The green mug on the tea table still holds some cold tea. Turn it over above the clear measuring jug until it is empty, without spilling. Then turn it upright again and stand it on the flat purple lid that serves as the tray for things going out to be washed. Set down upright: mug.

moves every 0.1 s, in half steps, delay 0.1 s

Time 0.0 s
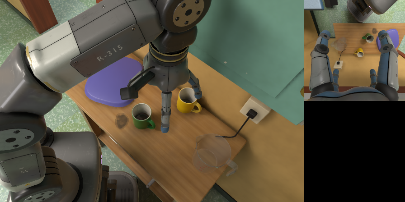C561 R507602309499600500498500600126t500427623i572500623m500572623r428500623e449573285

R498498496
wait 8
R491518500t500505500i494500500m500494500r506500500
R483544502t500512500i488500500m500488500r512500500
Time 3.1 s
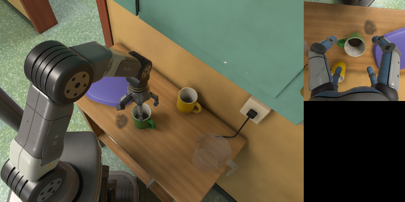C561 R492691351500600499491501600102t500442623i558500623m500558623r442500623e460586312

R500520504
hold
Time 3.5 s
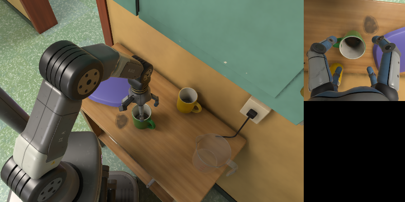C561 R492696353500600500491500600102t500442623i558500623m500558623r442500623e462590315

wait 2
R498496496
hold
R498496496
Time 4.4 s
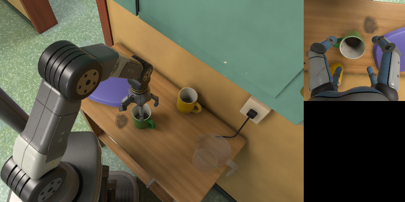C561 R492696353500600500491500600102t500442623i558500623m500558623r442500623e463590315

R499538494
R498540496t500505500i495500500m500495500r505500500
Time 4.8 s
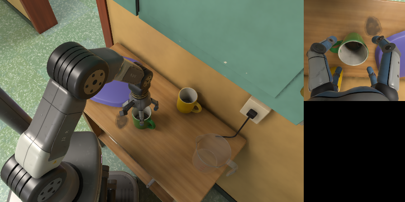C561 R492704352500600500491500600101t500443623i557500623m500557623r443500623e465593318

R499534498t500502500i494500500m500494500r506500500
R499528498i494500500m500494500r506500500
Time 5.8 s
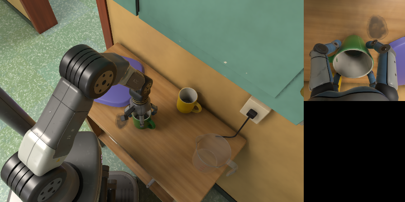C561 R492713352500600500491500600077t500454623i542500623m500544623r451500623e467599321

Rt500505500i501500500
Rt500501500i498500500m500498500r502500500
Rt500514497i477500495m500477496r523500497
R497498499t500528491i459500483m500459485r543500487
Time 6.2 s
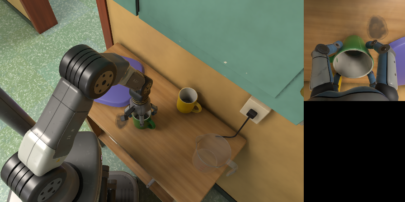C561 R492713352500600500491500600073t500457623i540500623m500543623r452500623e467599321

Rt500538484i450500471m500449473r553500476
Rt500537485i451500472m500450474
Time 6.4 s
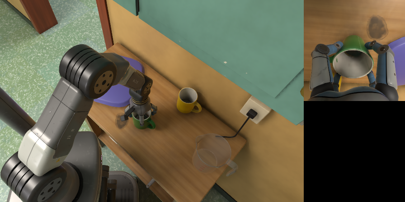C561 R492713352500600500491500600070t500458623i539500623m500542623r454500623e467599321

R499484498t500536485i452500473
R501460497
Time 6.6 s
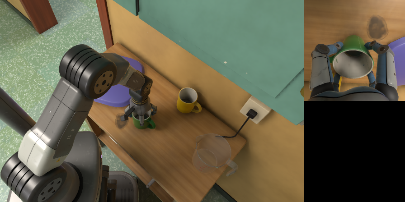C561 R492712352500600500491500600070t500459623i539500623m500542623r454500623e467598321

R505432493
R512408485
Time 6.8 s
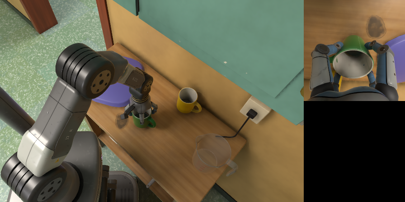C561 R493705352500600500491500600070t500459623i539500623m500542623r454500623e465594318

R524400477499500498500
R538404469
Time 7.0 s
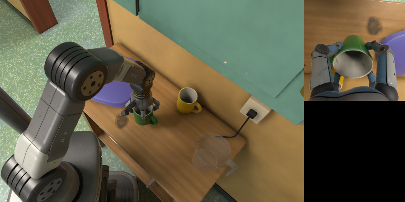C561 R494697350500600500491500600070t500459623i539500623m500542623r454500623e464591315

R553416462495500494500
R564430454489500488500
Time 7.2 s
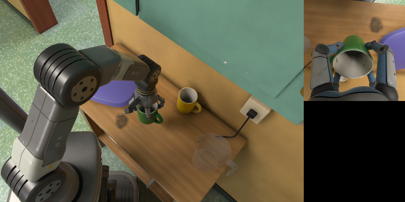C561 R501686345502600499491501600070t500459623i539500623m500542623r454500623e462585308

R570442449486500482500
R577452443483500480500
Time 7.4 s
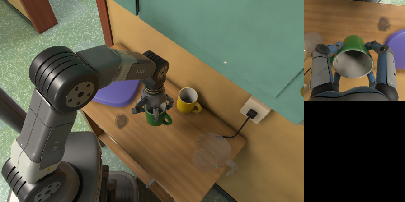C561 R507681341506600495491505599070t500459623i539500623m500542623r454500623e462584306

R580460441482500478500
R582470441481502476500
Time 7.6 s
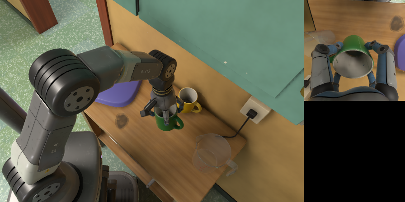C561 R518675333515598487491514599070t500459623i539500623m500542623r454500623e464583303

R582476441481502476500
R585480441482500478500
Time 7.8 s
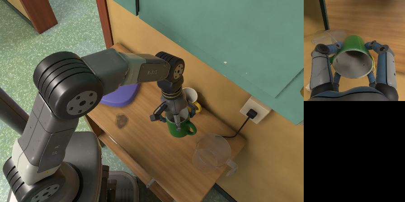C561 R527673327523595481494521597070t500459623i539500623m500542623r454500623e466584302

R586484439482500478500
R586488439481500476500
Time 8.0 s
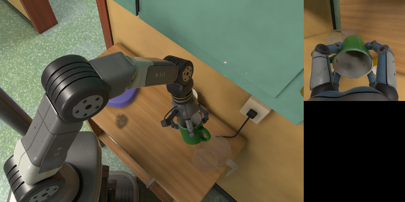C561 R534672322528593476495527596070t500459623i539500623m500542623r454500623e467585302

R584490440481500476500
R584490440483500475500
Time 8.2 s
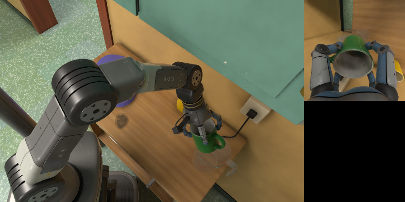C561 R546671313537587468498535594070t500459623i539500623m500542623r454500623e472588301

R584492440484500477500
R581494443486500480500
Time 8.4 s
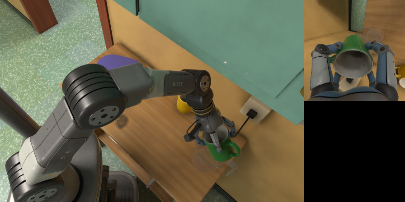C561 R553670309543583464500539592070t500459623i539500623m500542623r454500623e474589301

R569496451488498486500
R553496462494498492500
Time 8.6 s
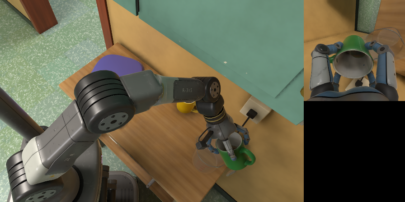C561 R564670301548578460503545589070t500459623i539500623m500542623r454500623e480594299

R532496475
hold
